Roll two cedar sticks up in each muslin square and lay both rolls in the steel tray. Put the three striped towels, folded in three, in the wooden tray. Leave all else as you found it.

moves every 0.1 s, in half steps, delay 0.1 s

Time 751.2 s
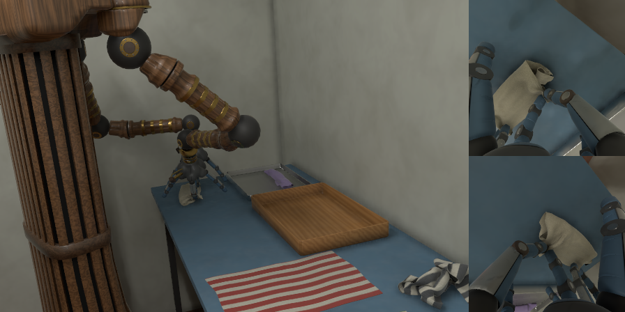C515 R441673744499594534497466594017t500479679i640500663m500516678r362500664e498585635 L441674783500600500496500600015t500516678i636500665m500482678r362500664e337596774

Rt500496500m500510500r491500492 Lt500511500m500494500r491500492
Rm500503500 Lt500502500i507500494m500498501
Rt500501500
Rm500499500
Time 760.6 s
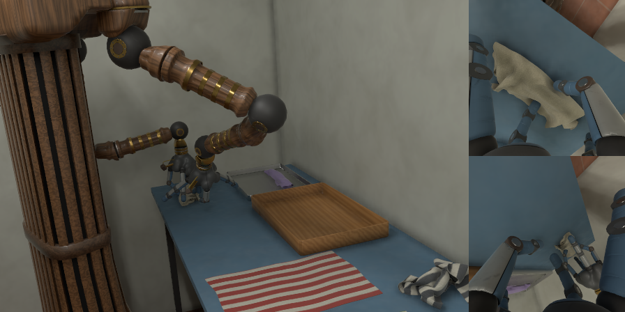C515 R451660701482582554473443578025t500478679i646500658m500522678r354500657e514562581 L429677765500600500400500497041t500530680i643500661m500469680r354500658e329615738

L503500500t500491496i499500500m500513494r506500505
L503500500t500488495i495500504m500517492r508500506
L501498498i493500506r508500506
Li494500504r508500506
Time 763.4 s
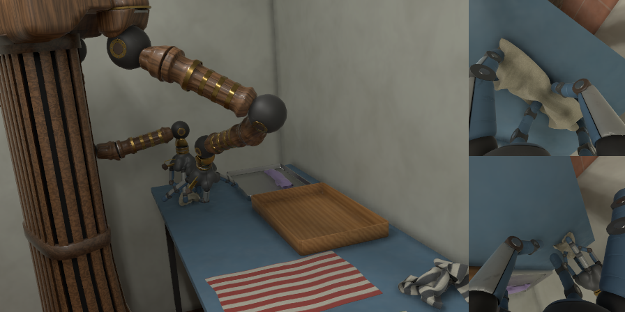C515 R451660701482582554473443578025t500478679i646500658m500522678r354500657e514562581 L430677765500600500400500497032t500526679i615500677m501474678r384500677e330615737

hold
hold
hold
hold
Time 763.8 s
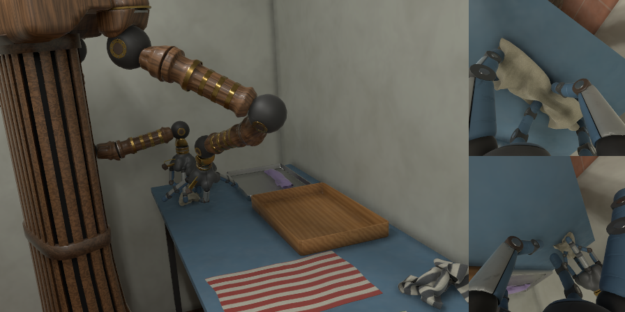C515 R451660701482582554473443578025t500478679i646500658m500522678r354500657e514562581 L430677765500600500400500497032t500526679i615500677m501474678r384500677e330615737

hold
hold
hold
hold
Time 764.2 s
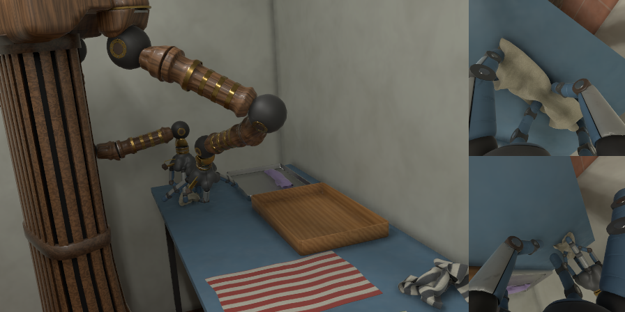C515 R451660701482582554473443578025t500478679i646500658m500522678r354500657e514562581 L430677765500600500400500497032t500526679i615500677m501474678r384500677e330615737

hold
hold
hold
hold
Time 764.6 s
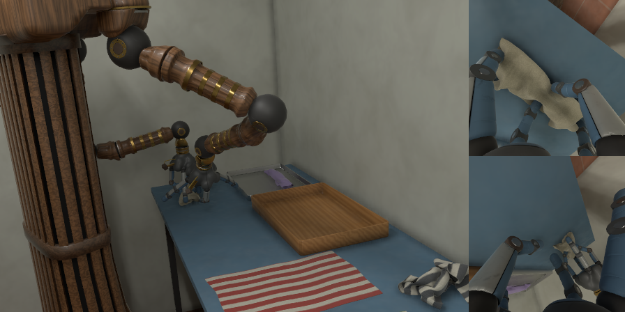C515 R451660701482582554473443578025t500478679i646500658m500522678r354500657e514562581 L430677765500600500400500497032t500526679i615500677m501474678r384500677e330615737

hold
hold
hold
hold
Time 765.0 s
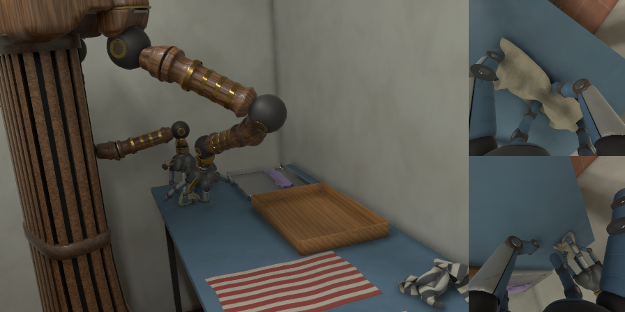C515 R451660701482582554473443578025t500478679i646500658m500522678r354500657e514562581 L430677765500600500400500497032t500526679i615500677m501474678r384500677e330615737

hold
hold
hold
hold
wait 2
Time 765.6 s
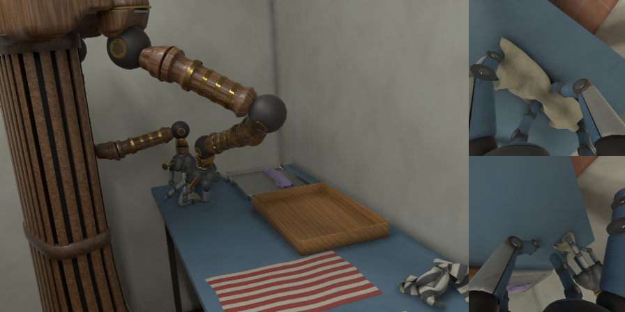C515 R451660701482582554473443578025t500478679i646500658m500522678r354500657e514562581 L430677765500600500400500497032t500526679i615500677m501474678r384500677e330615737

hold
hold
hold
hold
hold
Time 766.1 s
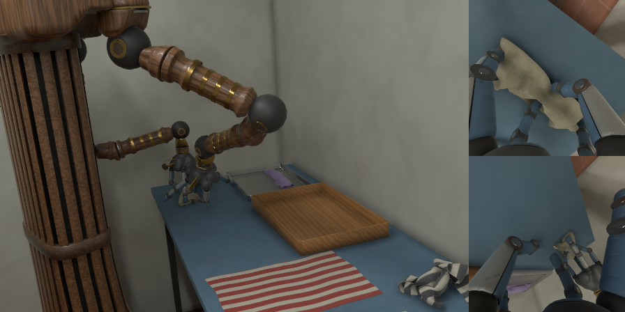C515 R451660701482582554473443578025t500478679i646500658m500522678r354500657e514562581 L430677765500600500400500497032t500526679i615500677m501474678r384500677e330615737

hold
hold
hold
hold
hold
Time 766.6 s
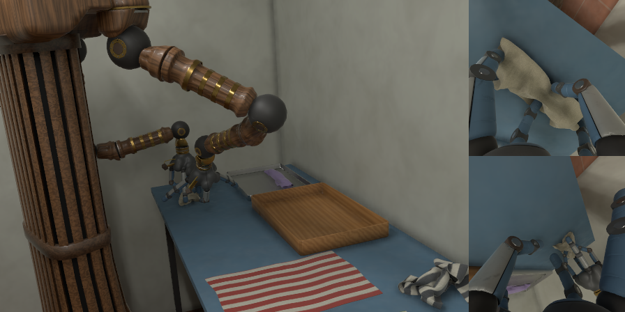C515 R451660701482582554473443578025t500478679i646500658m500522678r354500657e514562581 L430677765500600500400500497032t500526679i615500677m501474678r384500677e330615737

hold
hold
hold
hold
L498498499
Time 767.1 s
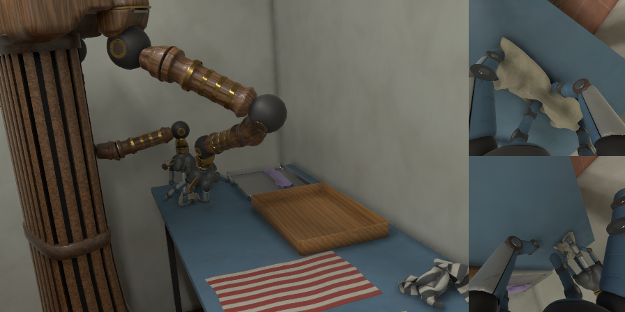C515 R451660701482582554473443578025t500478679i646500658m500522678r354500657e514562581 L430677765500600500400500497032t500526679i615500677m501474678r384500677e330615737

L498492499
L498486499
L500480500
L500478500
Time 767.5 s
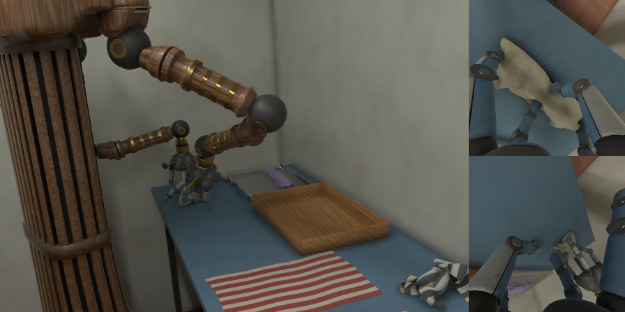C515 R451660701482582554473443578025t500478679i646500658m500522678r354500657e514562581 L430674765500600500400500497032t500526679i615500677m501474678r384500677e330615738

L498478499
L498480499
L497478500
L498478499
